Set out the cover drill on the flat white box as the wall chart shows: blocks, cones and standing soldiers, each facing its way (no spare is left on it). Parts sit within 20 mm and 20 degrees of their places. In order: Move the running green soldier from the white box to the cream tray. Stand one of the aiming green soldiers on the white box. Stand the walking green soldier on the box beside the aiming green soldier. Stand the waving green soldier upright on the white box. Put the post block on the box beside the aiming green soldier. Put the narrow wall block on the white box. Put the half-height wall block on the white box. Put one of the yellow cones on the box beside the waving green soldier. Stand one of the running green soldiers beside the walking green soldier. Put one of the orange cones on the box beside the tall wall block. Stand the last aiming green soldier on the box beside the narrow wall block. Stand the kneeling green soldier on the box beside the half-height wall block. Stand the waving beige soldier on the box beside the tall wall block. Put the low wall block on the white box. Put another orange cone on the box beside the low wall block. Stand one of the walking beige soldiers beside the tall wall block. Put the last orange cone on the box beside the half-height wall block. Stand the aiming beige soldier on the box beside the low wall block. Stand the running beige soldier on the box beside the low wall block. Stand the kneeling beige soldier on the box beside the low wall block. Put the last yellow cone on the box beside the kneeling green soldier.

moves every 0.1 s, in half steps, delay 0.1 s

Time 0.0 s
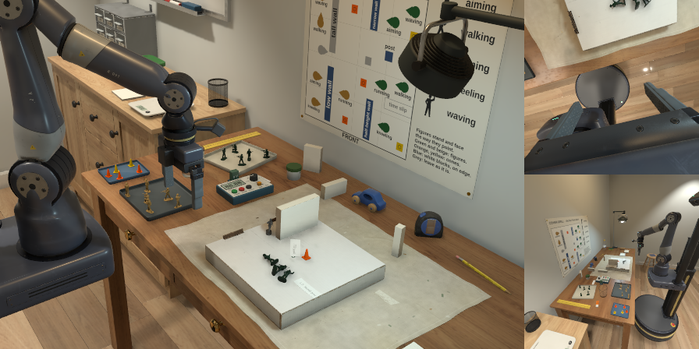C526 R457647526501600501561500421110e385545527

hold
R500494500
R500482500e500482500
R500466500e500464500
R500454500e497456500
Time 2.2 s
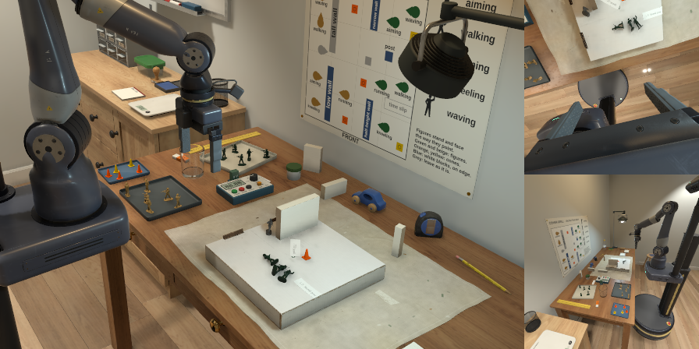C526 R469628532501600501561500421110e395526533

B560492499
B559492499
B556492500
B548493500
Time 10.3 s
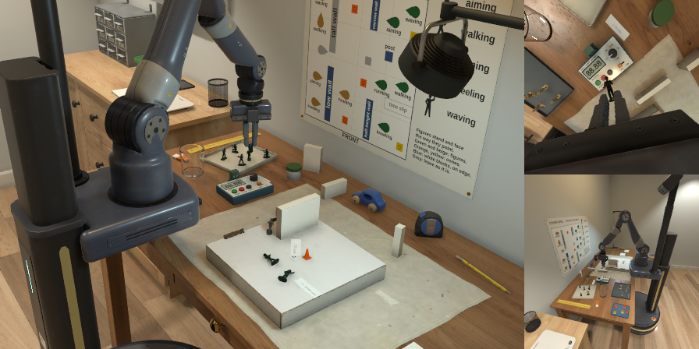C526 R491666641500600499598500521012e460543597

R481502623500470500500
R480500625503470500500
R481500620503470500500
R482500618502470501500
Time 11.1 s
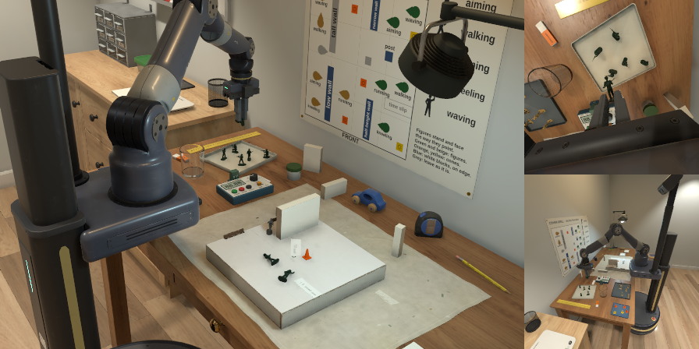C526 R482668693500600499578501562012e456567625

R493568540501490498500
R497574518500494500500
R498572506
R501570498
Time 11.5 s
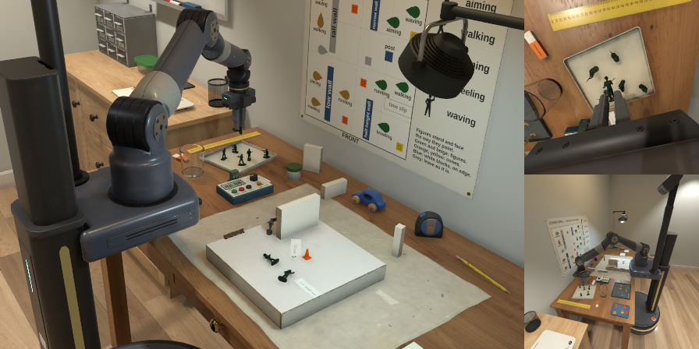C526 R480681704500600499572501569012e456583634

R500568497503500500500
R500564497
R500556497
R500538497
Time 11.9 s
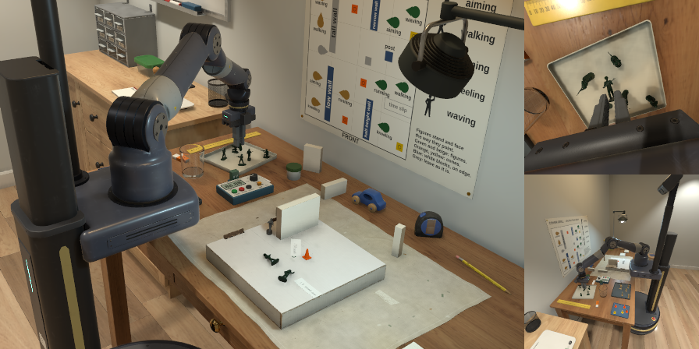C526 R480697704500600500572500569012e458592637

R500520497
R500508497
R500502497500500500507
hold
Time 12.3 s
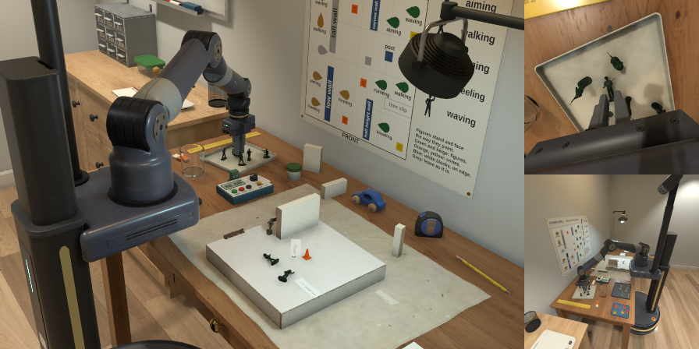C526 R480703704500600500572500569012e458597638

hold
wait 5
R500496497
hold
R500496497
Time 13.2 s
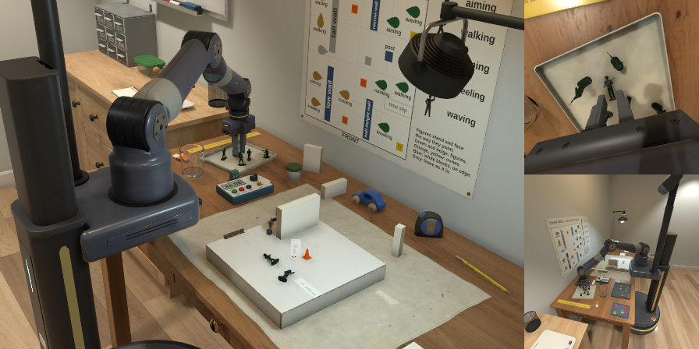C526 R480703704500600500572500569019e458597638

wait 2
R500498497
R500496497
R498480496500502500500
R494462498500508500505
R477448498501526498500
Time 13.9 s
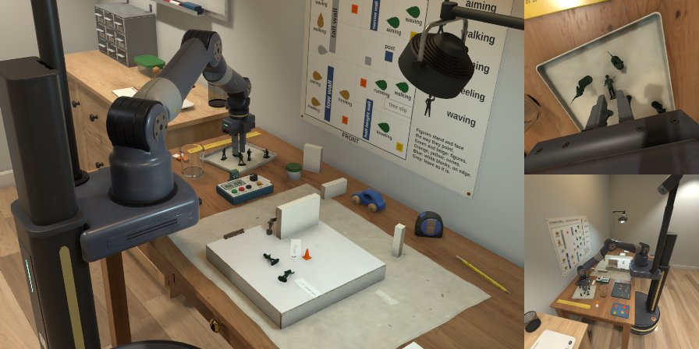C526 R480701704500600500573500569019e458595638

R462446494500542500504
R455450494500552500500
R456464492500552500500
R464476495500540500500
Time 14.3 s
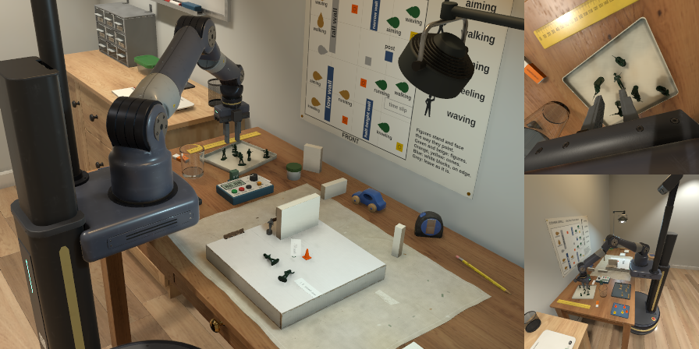C526 R473691703500600500589500546028e454585636

R478484496500526500500
R490492497500512500500
R497494498
hold
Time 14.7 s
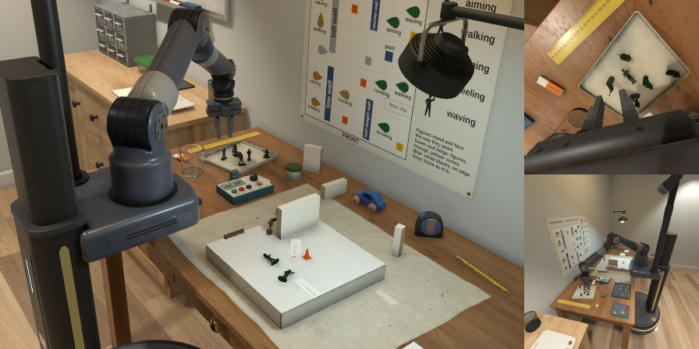C526 R467687703500600500597500526028e450581635

hold
R498522496500500500497
R498544496500500500496
R498558496
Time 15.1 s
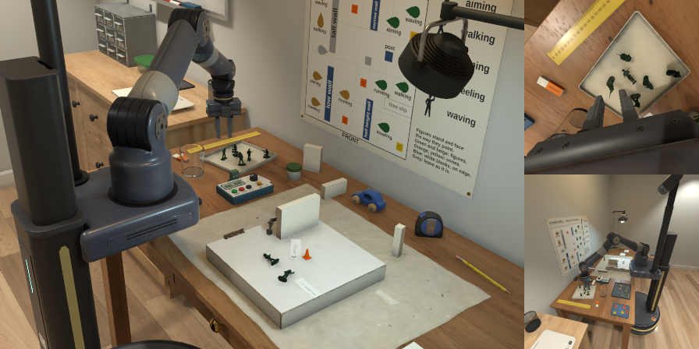C526 R467689703500600500597500526025e450582636

R498560496
R498546496
R500528497
R500512497
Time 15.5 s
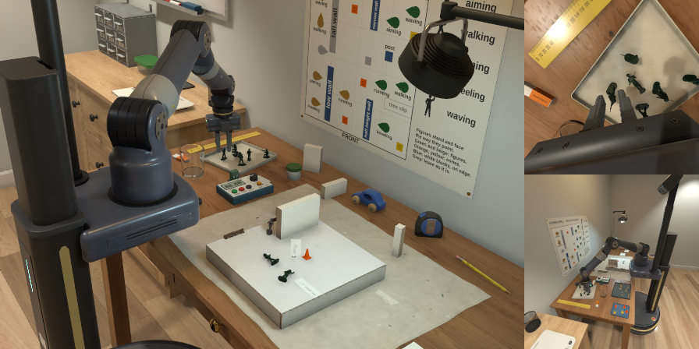C526 R467701702500600499597500526024e451590638

R500504497
hold
R501498498500498500497
R501498498500498500496
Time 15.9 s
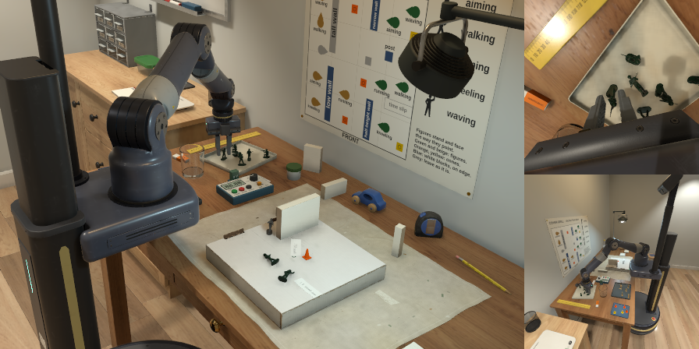C526 R467703702500600500597500526024e451592639

R500498497
R500498497502502501497
hold
R500496497500500500497
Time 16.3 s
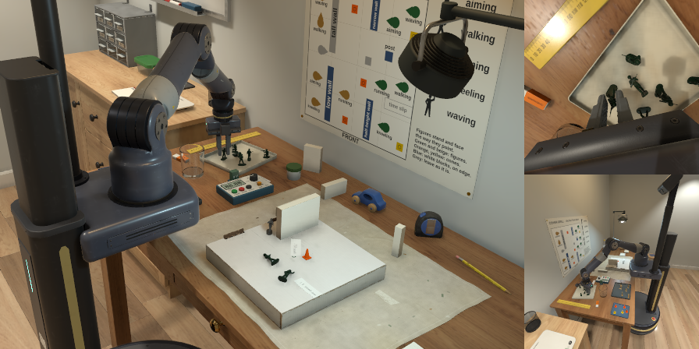C526 R467703702500600500596500526017e451592639

hold
R498498499500500500497
hold
hold
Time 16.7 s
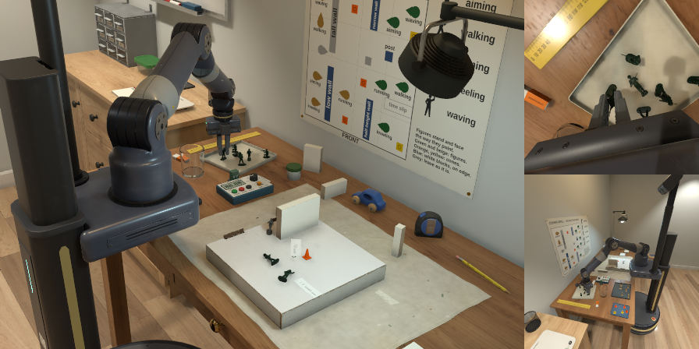C526 R467703702500600500596500526013e451592639

R500496497
R500480497
R501460498
R501438498
R500426497
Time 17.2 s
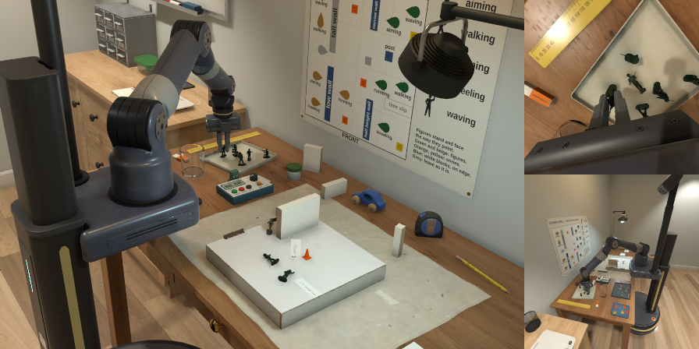C526 R467699702500600500597500526012e451589638

R498436499
R498456499
R501478498
hold
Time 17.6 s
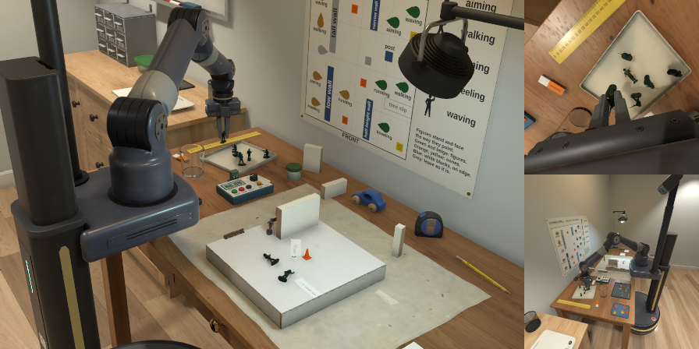C526 R467686702500600500597500526012e450580635

R500498497
hold
R500494497
R500476497
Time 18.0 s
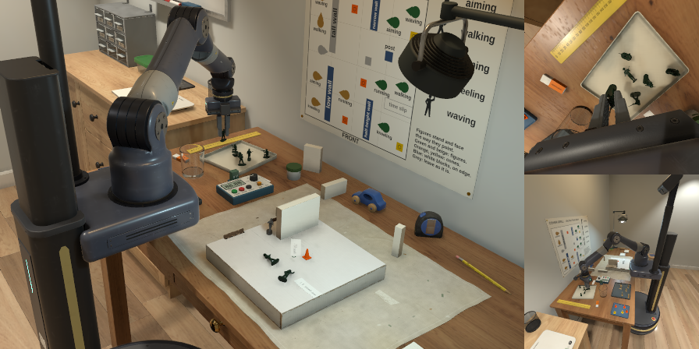C526 R467686702500600500597500526012e450580634

R502452494
R506430485501506498500
R514420468500514500500
R526430442500524500500
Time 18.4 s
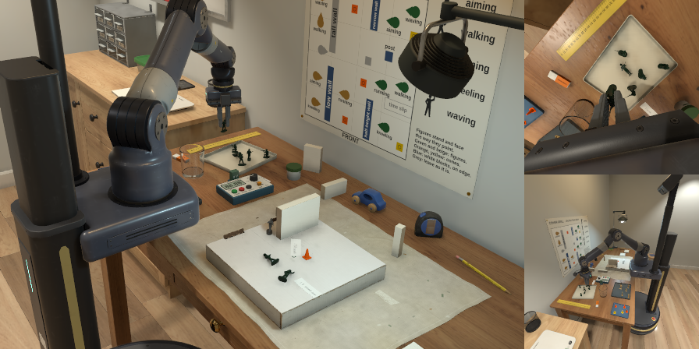C526 R468677701500600500597500524012e450574631

R536450417500534500500
R545472399500542500500
R549488390500548500500
R549496387500548500500
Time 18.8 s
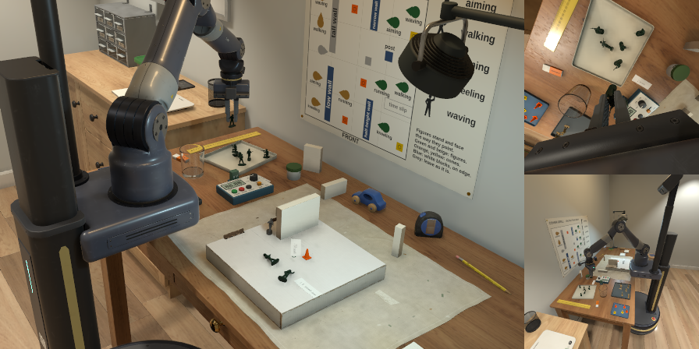C526 R475666685500600500600500500012e453558619

R549498387498548499500
R550498385498548499500
R551498388500548500500
R551498388500548500500
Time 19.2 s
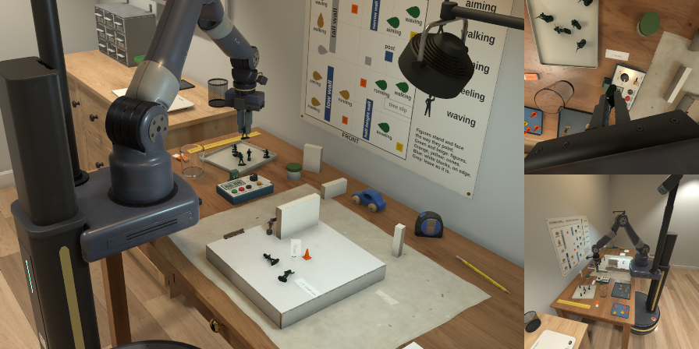C526 R488665657500600500592500460012e458548607

R550498385498548499500
R549498387498548499500
R548498389500548500500
R552498387500548500500
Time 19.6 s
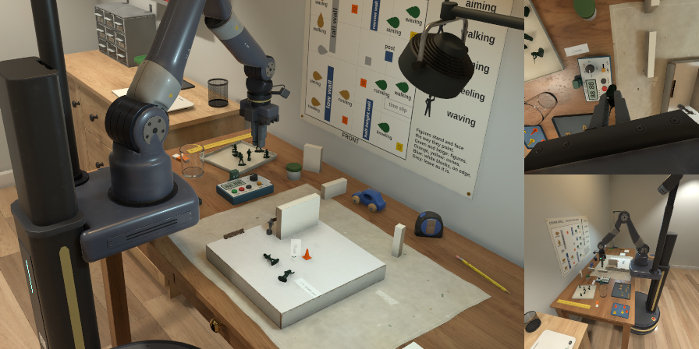C526 R497665636500600500574500433012e463543594

R552498387498548499500
R551498388498548499500
R549498390500548500500
R551498388500548500500
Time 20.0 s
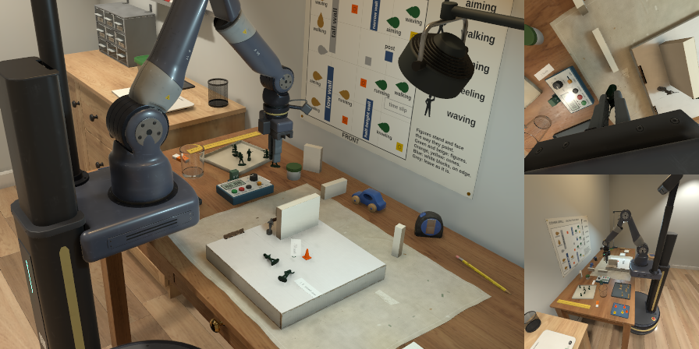C526 R509665612500600500545500411012e468539582

R551500388497548500500
R551500388497546500500
R551498388498546499500
R551498388498548499500
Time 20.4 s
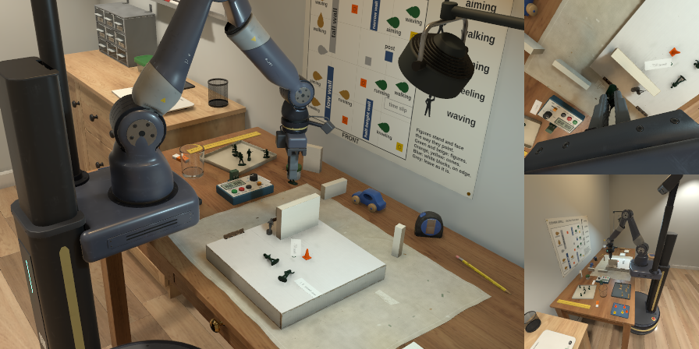C526 R521665584499600500505500400012e473539570

R551500391498548499500
R553500388498548499500
R551500388498548499500
R552500389498548499500
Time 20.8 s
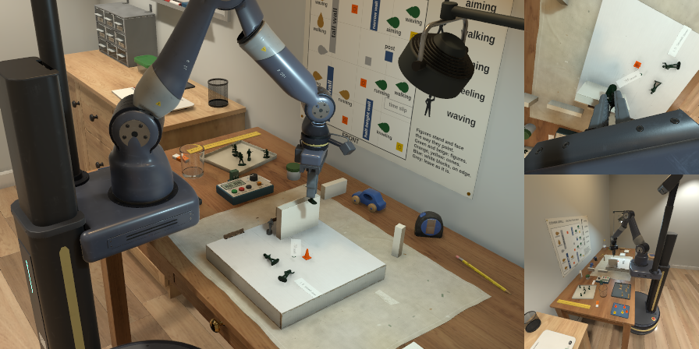C526 R531665563500600501474500404012e479541558

R552502389497548500500
R549508394497546500500
R547520400498542499500
R537542420498534499500
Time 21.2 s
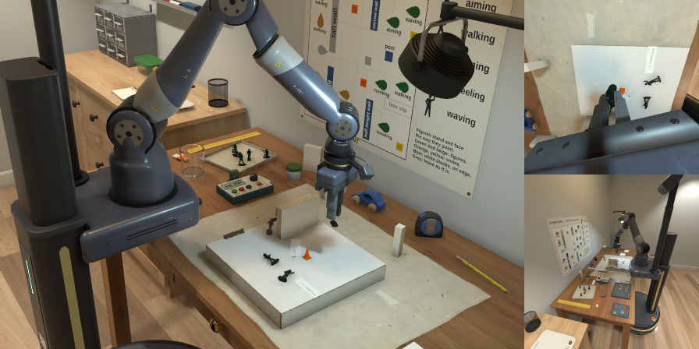C526 R543667536500600500438500422012e485546546

R526562445500524500500
R515572469500514500500
R506572485498506499500
R501566496
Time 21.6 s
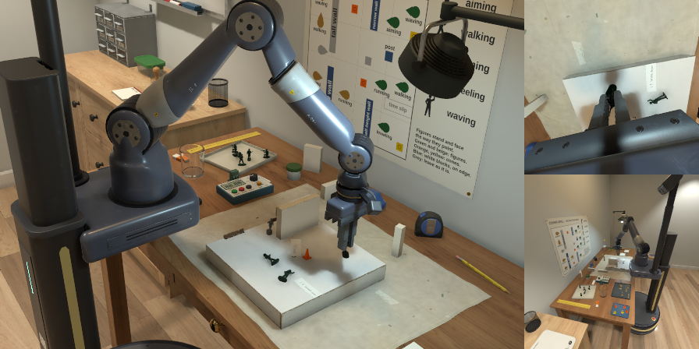C526 R548680525499600500426500433012e495556538

R499556502
R499538502
R499522502
R497510500
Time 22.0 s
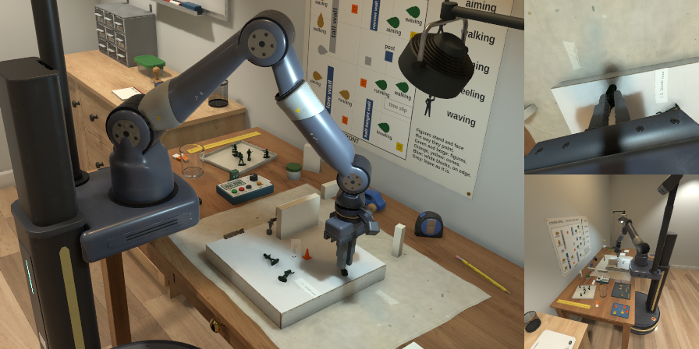C526 R549691525500600500426500433012e501563537

R499502502501500498508
hold
hold
hold
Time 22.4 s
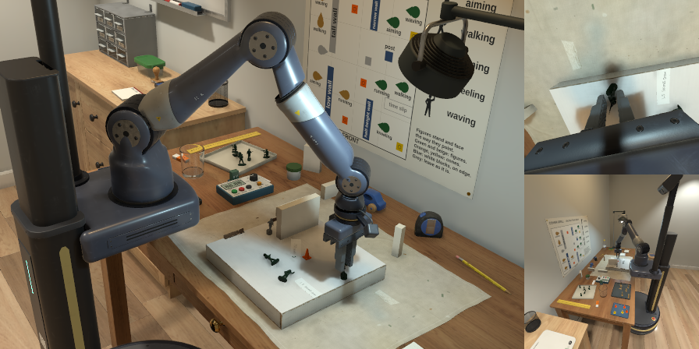C526 R549692525500600500426500433020e501564536

hold
hold
hold
hold
R499500502
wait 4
R497494500
R497476500
R496460502497494500500
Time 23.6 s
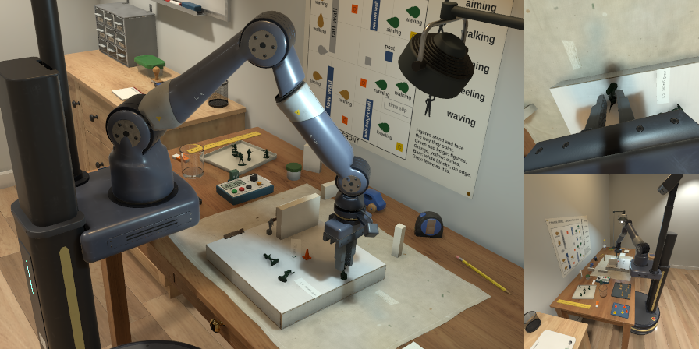C526 R549691526500600500426500433020e501564536

R482464507492470497500
R466476515486444495503
R458488519484430495500
R458496519481426498505
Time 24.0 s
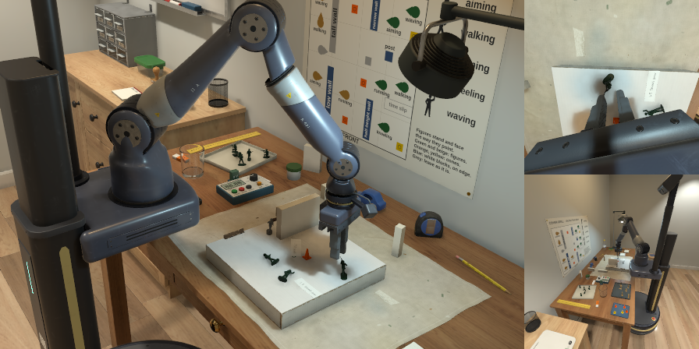C526 R544684528504600493448496415020e496557540

R457500521478424499500
R457498521477426501506
R458498519476428505500
R457500521474428508500
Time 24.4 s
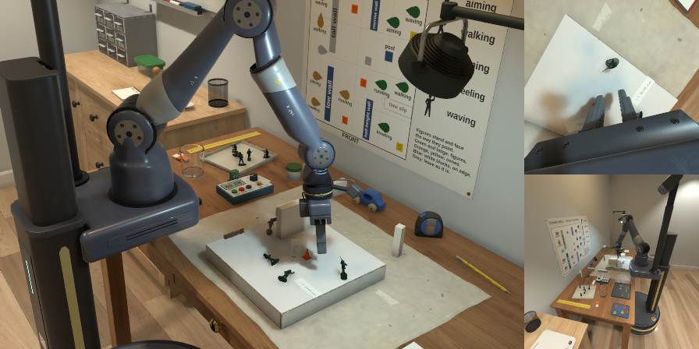C526 R536684531510598482495483402026e492552546

R457498521474428508500
R456498519472428511503
R457498518472430514500
R458498519471432516500
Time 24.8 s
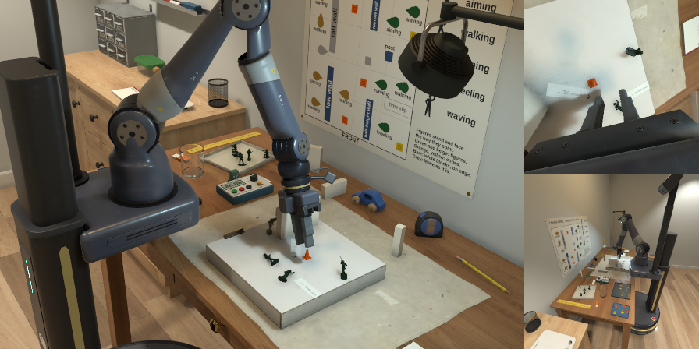C526 R525684536518593468553464423029e490549553

R458498519467432518500
R458498519466432519500
R458498519466434522500
R457498518465436524504
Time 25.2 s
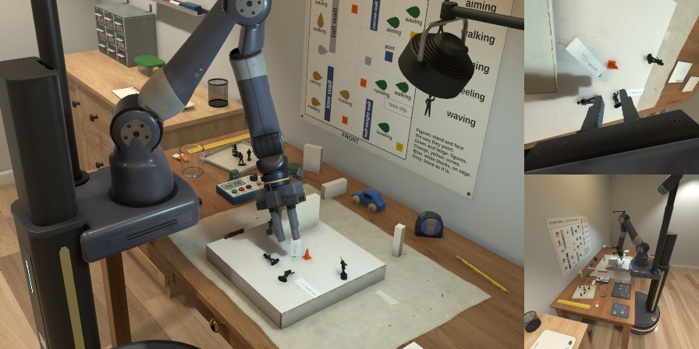C526 R516684541524587457587461470029e490550562

R458498519464438525500
R458500519464440528503
R458502519463442530500
R461506516464448528500
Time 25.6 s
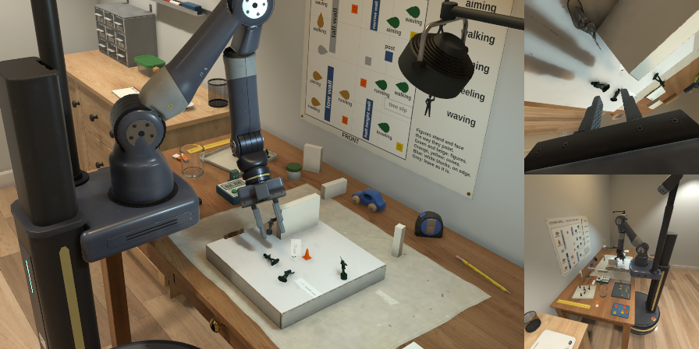C526 R508684545530580448595476517034e490553575

R470514513472462521500
R480520507482476514500
R490514503492488507500
hold
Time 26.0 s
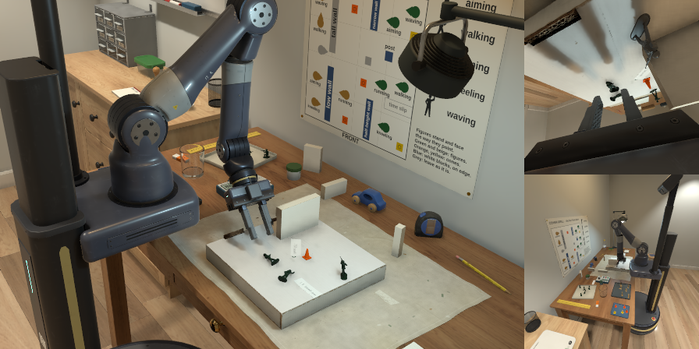C526 R501687548534573441587499549034e492560588

hold
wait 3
R501500498
hold
hold
